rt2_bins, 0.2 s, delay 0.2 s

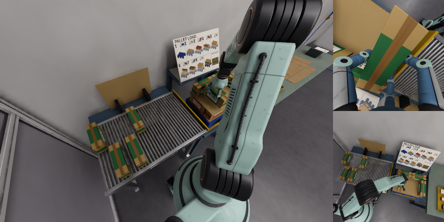R 330 -391 177, 1 -11 -99, 0 99 -11, 53, tips 0 -48 146, 21 19 144, -20 19 143. Base. Head -31 55. Camera 32 172 748, 49 -30 -82, -52 -85 0

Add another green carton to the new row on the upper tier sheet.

0 129 84 124 119 128 128 187 128 128 128 129 128 129 127 128 129 128 128 128 128 128
